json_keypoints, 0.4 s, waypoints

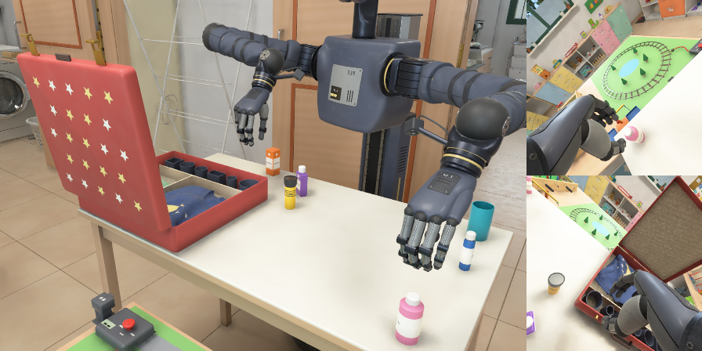R 462 -1 172, 0 1 -100, 95 33 1, 43, tips 15 18 124, 23 76 125, 6 76 125, -10 40 66, -21 39 60. L 579 609 162, 0 0 -100, -100 -9 0, 35, tips 15 -22 124, 21 -72 125, 4 -72 125, -13 -72 121, -28 -74 109. Base. Camera 1120 927 533, -55 -74 -38, -80 60 0
{"right": {"points": [461.6, -1.7, 291.6, 432.0, -10.9, 171.4, 491.8, 9.8, 171.8], "thumb": [15.0, 18.0, 124.3], "index": [23.5, 76.2, 125.2], "middle": [5.9, 76.4, 125.0], "ring": [-10.0, 40.3, 66.4], "little": [-20.9, 38.9, 59.6]}, "left": {"points": [579.0, 608.7, 282.0, 551.5, 606.5, 162.0, 606.4, 611.2, 162.0], "thumb": [15.3, -21.6, 124.1], "index": [20.8, -71.6, 124.9], "middle": [3.8, -71.8, 125.0], "ring": [-12.8, -72.3, 121.2], "little": [-28.0, -74.4, 109.1]}, "base": [0.0, 0.0, 0.000]}

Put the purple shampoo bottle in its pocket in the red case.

{"right": {"points": [354.3, 76.6, 248.6, 323.9, 67.7, 128.5, 384.9, 86.8, 128.7], "thumb": [15.2, 17.6, 124.3], "index": [23.5, 76.5, 125.2], "middle": [5.9, 76.6, 125.0], "ring": [-10.1, 40.7, 66.4], "little": [-21.5, 38.9, 59.4]}, "left": {"points": [578.7, 608.8, 282.3, 551.3, 606.5, 162.3, 606.2, 611.3, 162.3], "thumb": [15.2, -21.7, 123.9], "index": [21.1, -72.2, 124.9], "middle": [3.7, -72.3, 125.0], "little": [-27.7, -73.7, 109.4]}, "base": [0.0, 0.0, -0.001]}
